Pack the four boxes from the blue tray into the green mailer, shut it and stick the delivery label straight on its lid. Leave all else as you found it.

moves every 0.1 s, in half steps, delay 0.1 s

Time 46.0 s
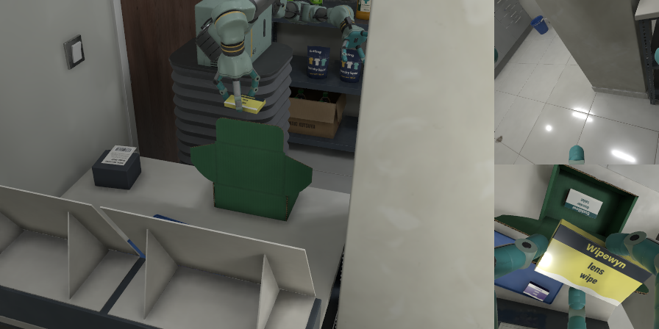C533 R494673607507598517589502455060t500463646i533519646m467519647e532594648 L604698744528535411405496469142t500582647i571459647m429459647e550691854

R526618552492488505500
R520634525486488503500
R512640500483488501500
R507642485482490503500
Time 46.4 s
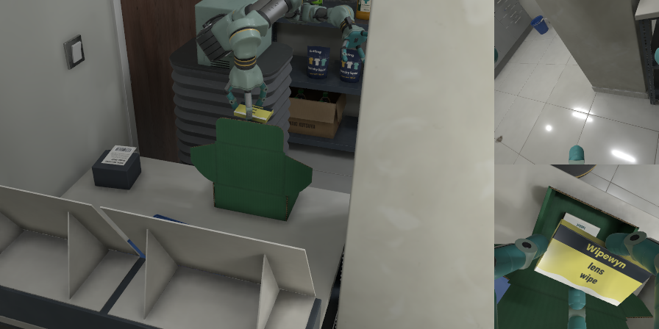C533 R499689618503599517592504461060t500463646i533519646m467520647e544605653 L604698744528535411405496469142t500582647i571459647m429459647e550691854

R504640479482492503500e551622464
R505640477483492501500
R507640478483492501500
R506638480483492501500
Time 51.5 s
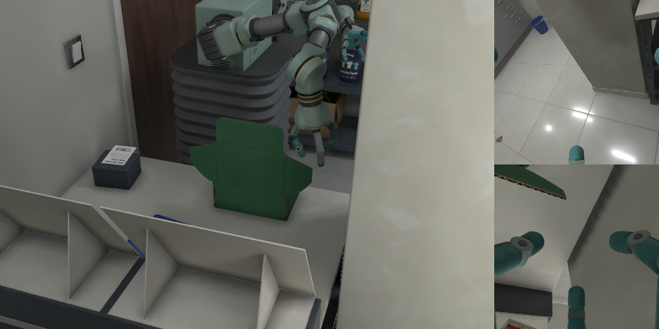C533 R543695566514599497590486459067t500458647i536521647m464520646e548623637 L604698744528535411405496469142t500582647i571459647m429459647e550691854

R400538404490508520500
R391548414497508512500e454546412
R385556427501508506500e444538410
R380562436503508502500
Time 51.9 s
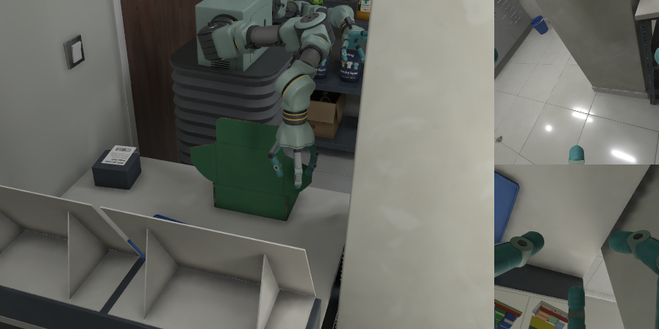C533 R527701550503600492589494456067t500458647i536521647m464520646e543632624 L604698744528535411405496469142t500582647i571459647m429459647e550691854

R378566446504506500500
R375570454504506500500
R377572462503506502500
R377572467503506502500
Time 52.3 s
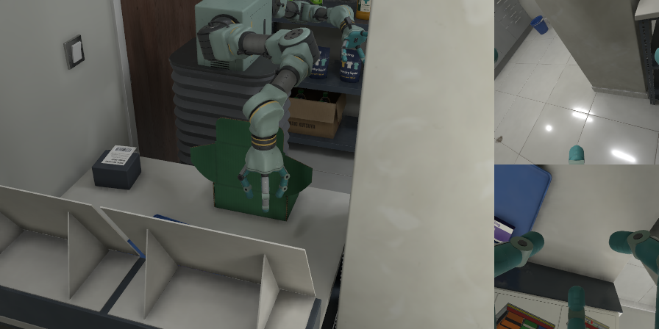C533 R508712541502600495588496452067t500458647i536521647m464520646e532638610 L604698743528535411405496469142t500582647i571459647m429459647e550691854

R377574469503506502500
R374574470
R376574471504506500500e412556442
R376574471e405556444
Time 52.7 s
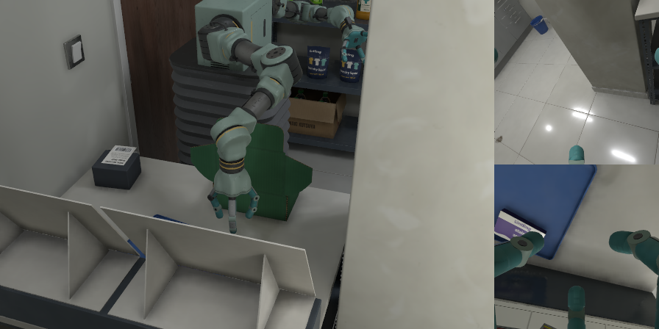C533 R488725536501600497586498449067t500458647i536521647m464520646e521647599 L604698743528535411405496469142t500582647i571459647m429459647e550691854

R378574472503506502500e398558447
R382570473503504502500
R401558477502504501500
R425542483502504501500
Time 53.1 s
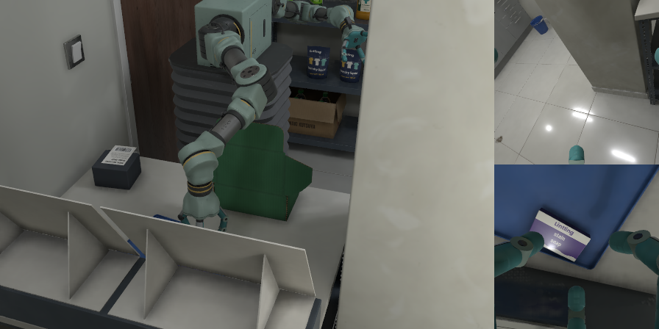C533 R469737532500600500585500447067t500458647i536521647m464520646e504656591 L604698743528535411405496469142t500582647i571459647m429459647e550691854

R456522491
hold
hold
hold
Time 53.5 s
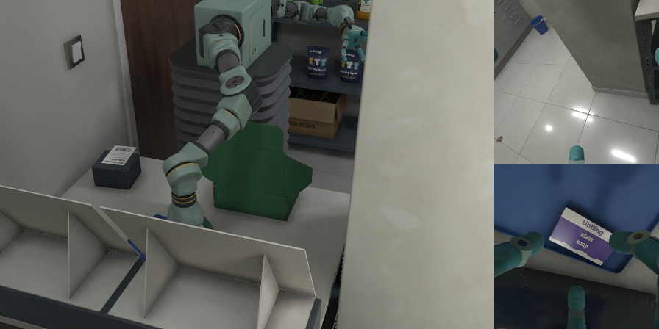C533 R462741530500600501584501446067t500458647i536521647m464520646e495661588 L604698743528535411405496469142t500582647i571459647m429459647e550691854

hold
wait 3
R500496504
R501496506
hold
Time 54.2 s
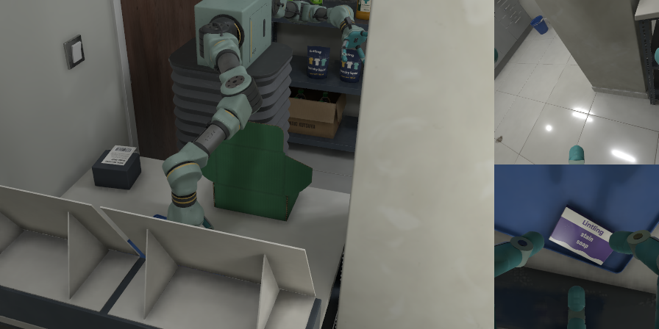C533 R462741530500600500584500446067t500458647i536521647m464520646e495661588 L604698743528535411405496469142t500582647i571459647m429459647e550691854

hold
hold
hold
Re496484500
Re489470495
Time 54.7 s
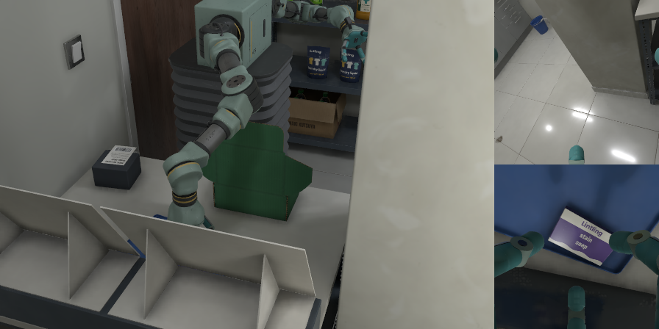C533 R462741530500600500584500446067t500458647i536521647m464520646e495661588 L604698743528535411405496469142t500582647i571459647m429459647e550691854

Re477458495
Re476456497
Re473462495
hold
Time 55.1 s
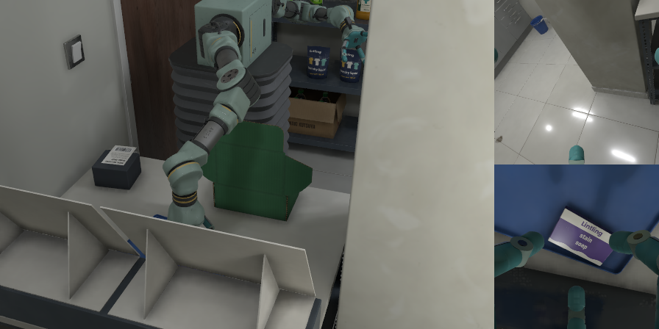C533 R462741530500600500584500446067t500458647i536521647m464520646e493656587 L604698743528535411405496469142t500582647i571459647m429459647e550691854

hold
hold
hold
hold
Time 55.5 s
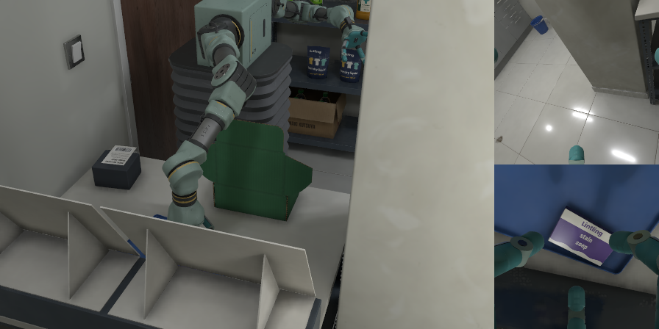C533 R462741530500600500584501446067t500458647i536521647m464520646e490652587 L604698743528535411405496469142t500582647i571459647m429459647e550691854

R498520503
R498546503
R498562503
R499562502
R499552502
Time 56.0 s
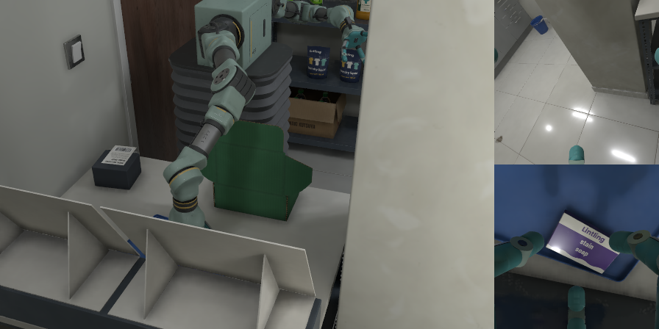C533 R462747530500600501584501446067t500458647i536521647m464520646e489657587 L604698743528535411405496469142t500582647i571459647m429459647e550691854

R498540503
R502524508
R506510516e511496502
R512502519e515484502
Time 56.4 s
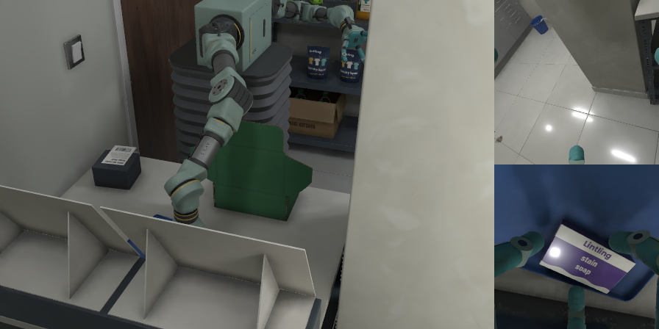C533 R462755530500600501584501446067t500458647i536521647m464520646e488663587 L604698743528535411405496469142t500582647i571459647m429459647e550691854

R512500519e515482502
R508506514e509496501
R500510507e505508503
R498510503
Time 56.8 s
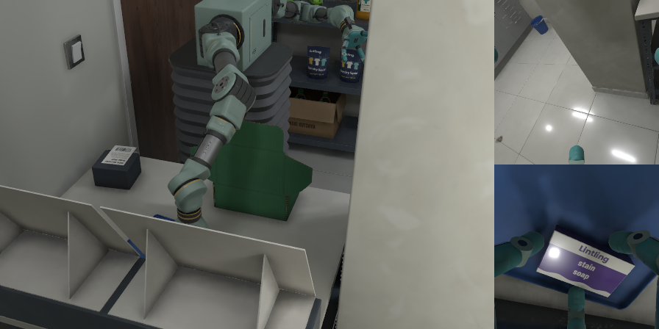C533 R464756533500600500584500446067t500458647i536521647m464520646e490660587 L604698743528535411405496469142t500582647i571459647m429459647e550691854

R497504501
hold
Rt500504500i496498500m503498500
Rt500511500i490494500m510495500
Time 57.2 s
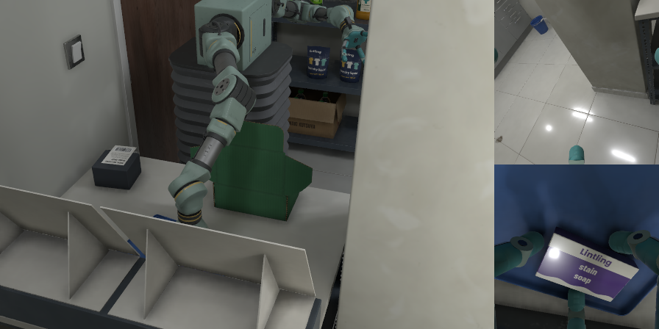C533 R464757533500600500584501446067t500458647i536521647m464520646e490662587 L604698743528535411405496469142t500582647i571459647m429459647e550691854

Rt500504499i495497499m504498499
Rt500507498i491495497m509495498
Rt500508497i489494496m512493496
R499488502t500508498
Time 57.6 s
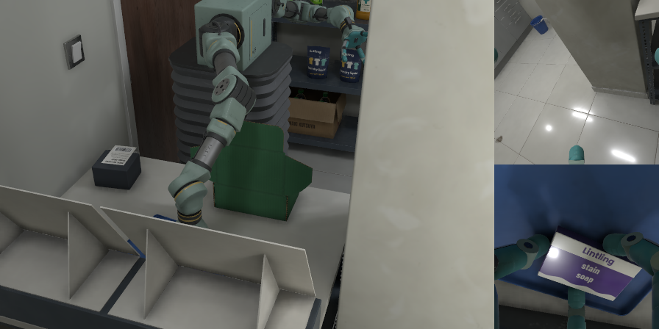C533 R464757533500600500584501446056t500464646i531517646m468518646e490662587 L604698743528535411405496469142t500582647i571459647m429459647e550691854

R499476502
R499456502i490496498
R501440503
R501434503
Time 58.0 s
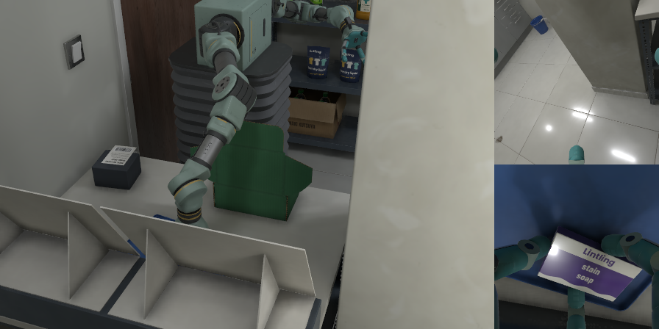C533 R464755533500600500584501446054t500466646i530516646m469517646e491660587 L604698743528535411405496469142t500582647i571459647m429459647e550691854

R500438504
R498456503
hold
hold
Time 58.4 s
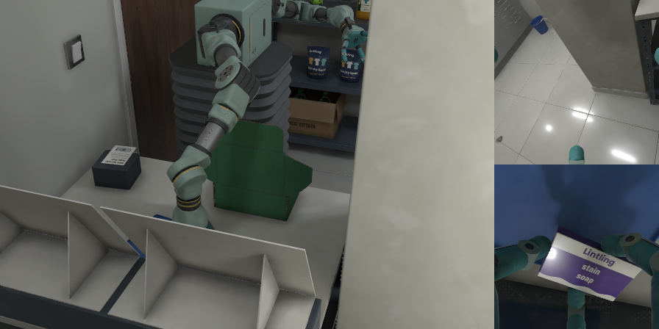C533 R464746533500600500584500446054t500466646i530517646m469517646e493653587 L604698743528535411405496469142t500582647i571459647m429459647e550691854

hold
hold
R525476502495500497500 Lt500492500i493504500m507504500
R553456503492498495500 Lt500488500i489506500m511506500
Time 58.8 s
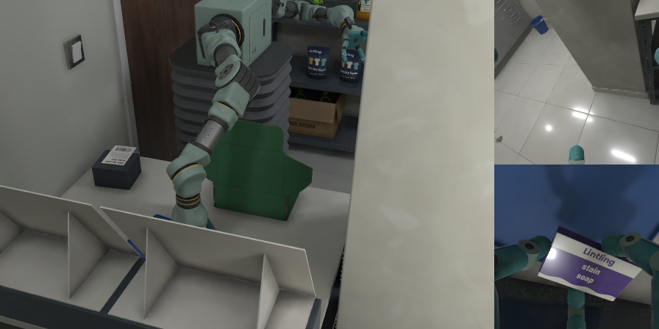C533 R464745533500600500584500446054t500466646i530517646m469517646e493652587 L604698743528535411405496469142t500582647i571459647m429459647e550691854

R585432504485496493500 Lt500489500i490506500m510506500
R602418508484496492500e572416536 Lt500491500i491505500m509505500
R611410509482496491500t500506499i489497497 Lt500494500i490506500m510506500
R613406508483496489500 Lt500495500i490506500m510506500
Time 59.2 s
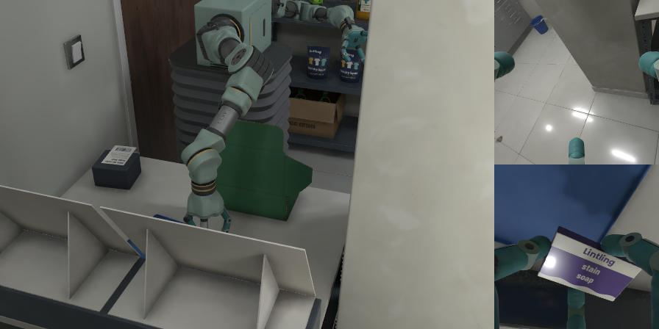C533 R477735533504600493585493448054t500466646i530517646m469517646e501643591 L604698743528535411405496469118t500567647i558467647m442467647e550691854

R613406508483496489500 Lt500495500i491505500m509505500
R614406506483496489500 Lt500493500i490506500m510506500
R615408509480498490500 Lt500492500i490506500m510506500
R617410510480496490500e563436566 Lt500492500i490506500m510506500
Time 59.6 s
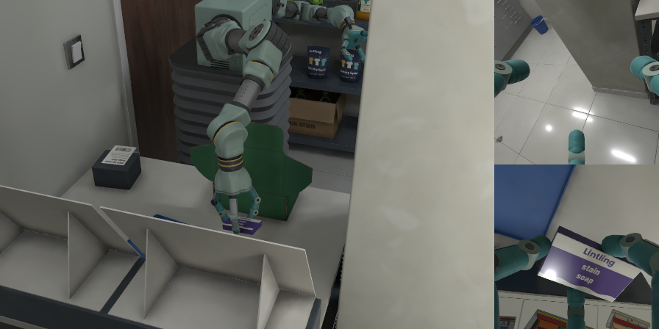C533 R495721534509598483585484450054t500466646i530517646m469517646e512630599 L604698743528535411405496469095t500560647i546474647m454474647e550691854

R615410516480496490500 Lt500492500i490506500m510506500
R615412523480496487500 Lt500491500i490506500m510506500
R615414535478496486500 Lt500492500i489506500m511506500
R612420547478496486500 Lt500489500i489506500m511506500
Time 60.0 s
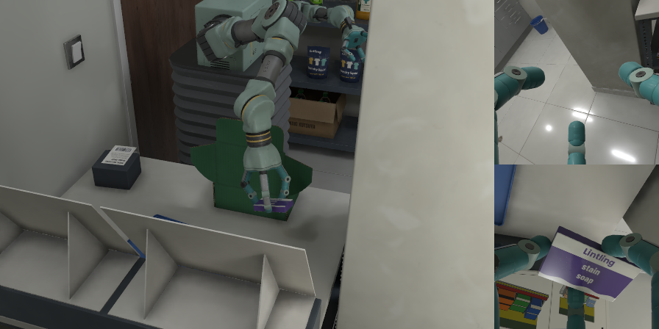C533 R515707535515595473585473455054t500466646i530517646m468517646e522620610 L604698743528535411405496469069t500549647i534480647m466480647e550691854

R610426562484494488500e553442595 Lt500488500i489506500m511506500
R603436577490494489500e546448595 Lt500488500i493504500m507504500
R595446593500492488500e539452591 Lt500487500i495503500m505503500
R585458606508492491500e535460591 Lt500487500i496502500m504502500
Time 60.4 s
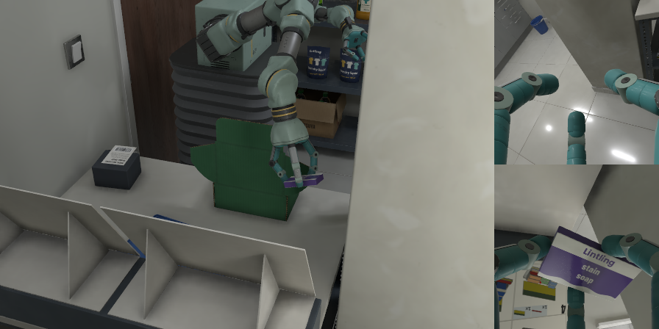C533 R533695545523591465584463460054t500466646i530517646m468517646e531610624 L604698743528535411405496469043t500536647i523487647m477487647e550691854

R571472619514492490500m512495497e530462588 Lt500497499i495503498m505503498
R558484629517492492500e524464589 Lt500490496i485509493m515509493
R542498636517492492500e517466584 Lt500496499i497502499m503502499
R530508640516492494500e512468581 Lt500489497i491505496m509505496
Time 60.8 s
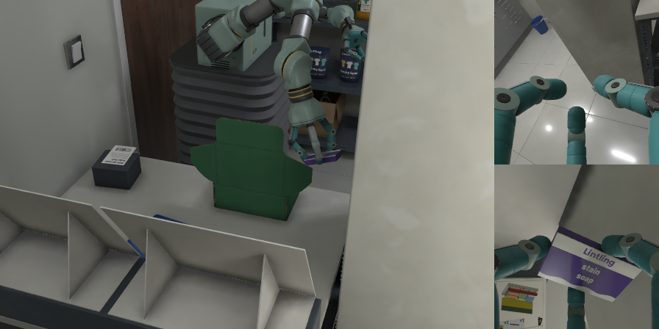C533 R545691564529592472584462461054t500466646i530517646m469518646e536603639 L604698744528535411405496469021t500524645i514492644m486492644e550691854

R515518640517492492500e504470571 Lt500502502i507496503m493496503
R501528640517492492500e499472561 Lt500502502
R482540633518492497500e497480546 Lt500503502
R461552625517490504500
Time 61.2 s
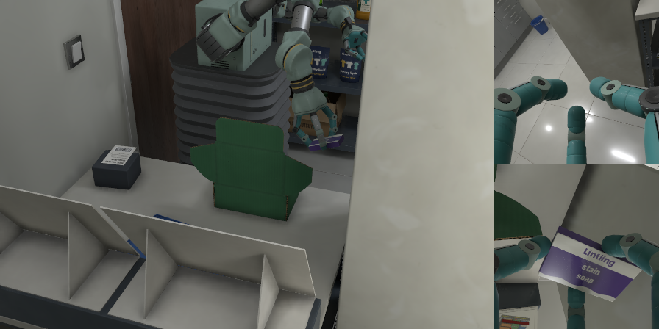C533 R548694587534592481584461461054t500466646i530517646m469518646e537597652 L604698744528535411405496469026t500523646i517490646m483490646e550691854

R440564606516490515500
R419572586514490523500
R404578562512492526500e523532479
R392582543511492528500e521540456
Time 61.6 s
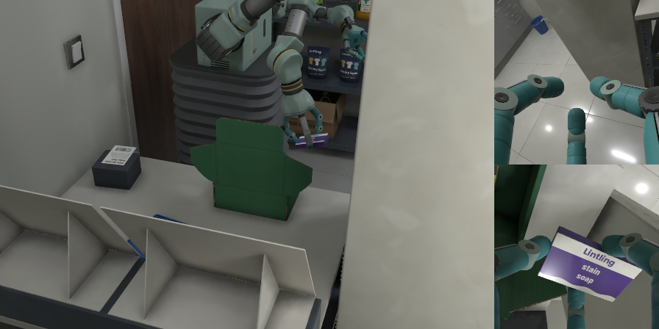C533 R539705604527596490588471463054t500466646i530517646m469518646e538597656 L604698744528535411405496469028t500523647i519489646m481489646e550691854

R385582529509492527500e517548435
R380582521509492527500e518558426
R378582517507492526500e519570422
R382584518507492526500e520582420
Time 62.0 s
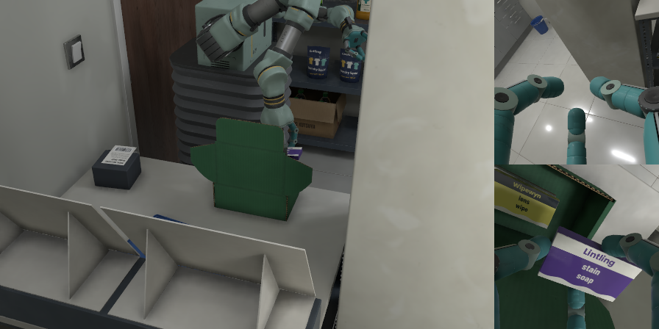C533 R521718610513599496593486466054t500466646i530517646m469518646e540604647 L604698744528535411405496469028t500523647i519489646m481489646e550691854

R398592516507494523500e523600422
R420596511505496518500
R449598506
R473592502
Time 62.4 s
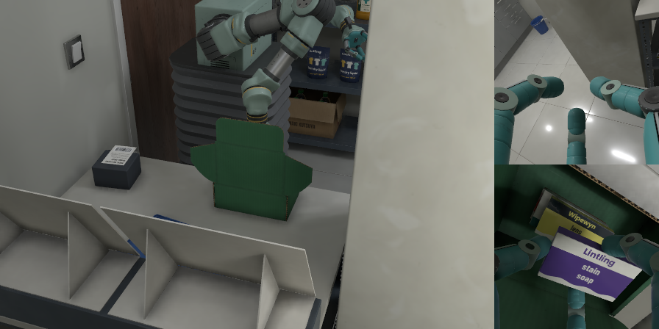C533 R505733612501600500595499469054t500466646i530517646m469518646e543618634 L604698744528535411405496469028t500523647i519489646m481489646e550691854

R487574501
R494554501t500504499i492498498m510496497e515564488
R497530501t500501500i497499500m503499500e508534495
Rt500499500i501500500m499500500e504516500
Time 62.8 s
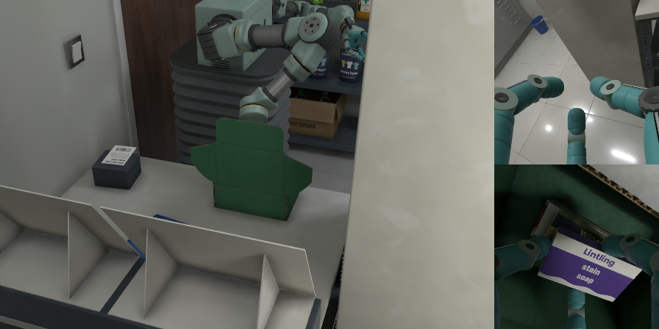C533 R503745612500600500595500469054t500466646i530517646m468518646e547634629 L604698744528535411405496469028t500523647i519489646m481489646e550691854

Rt500498500i502501500m498501500
Rt500497500i503502500m497501500
Rt500497500m498502500
Rt500497500i502502500
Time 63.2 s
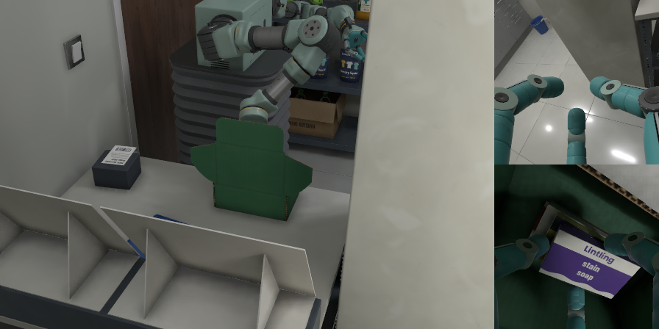C533 R503746612500600500595500469061t500462646i533519647m465519646e547636628 L604698744528535411405496469028t500523647i519489646m481489646e550691854

Ri502501500
Rt500498500i502501500
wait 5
R497500498 L496496500
L493494500
hold
hold
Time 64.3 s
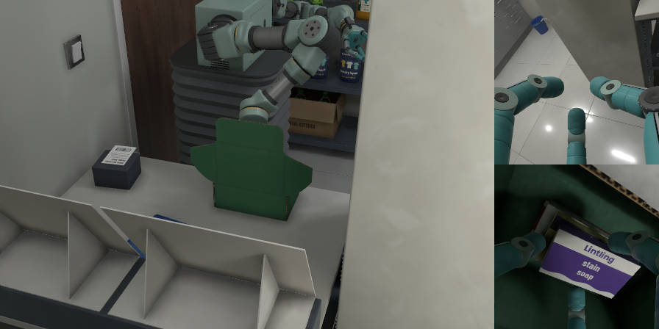C533 R503746612500600500595500469065t500460646i535520647m465520646e547636628 L604697744528535411405496469028t500523647i519489646m481489646e550691854

hold
hold
R498464503e494460510
R500432507t500503500i496498500m503498500e486422522
R504412517t500511500i490494500m510494500e485402538
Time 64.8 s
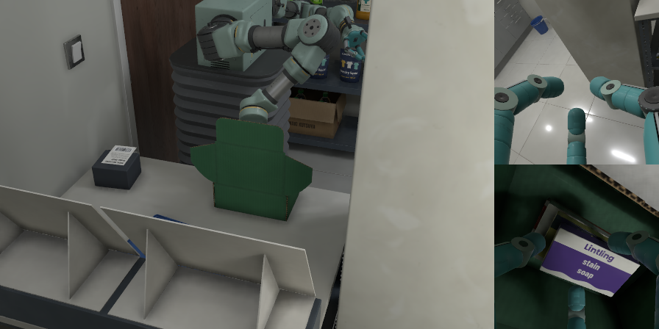C533 R503744612500600500595500469065t500460646i535520647m465520646e547635628 L604697744528535411405496469028t500523647i519489646m481489646e550691854

R504420527t500511500i490494500m510494500e490410546 L497498501
R502446523t500511500i490494500m510494500e495440537
R500470514t500501500i498499500m502499500
Rt500504499i494497498m506497498
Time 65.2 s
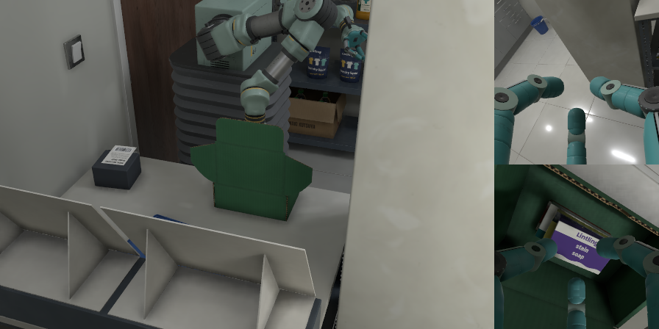C533 R504733616500600500595500469040t500472646i524514647m476514647e545621634 L604697744528535411405496469028t500523647i519489646m481489646e550691854

Rt500504500i496498500m504498500
Rt500504500
Rt500503501m502499501
R497496501t500502500i497498499m503498499 L496492500
